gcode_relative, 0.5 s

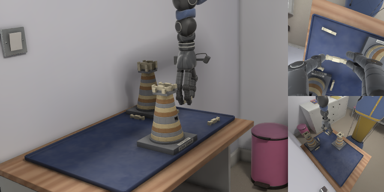R 664 -257 119, 0 -1 -100, -20 98 -1, 62, tips 0 -43 177, 15 40 178, -15 43 178. Base. Camera -23 945 515, 58 -77 -27, -81 -58 -7

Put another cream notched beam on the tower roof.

G91 G1 X-16.3 Y66.9 Z86.8 A0.0 B-0.3 C-1.2 S47.0
M100 (thumb) 0.0 1.3 0.2
M100 (index) 0.0 -0.3 -0.1
M100 (middle) 0.0 -1.3 0.5
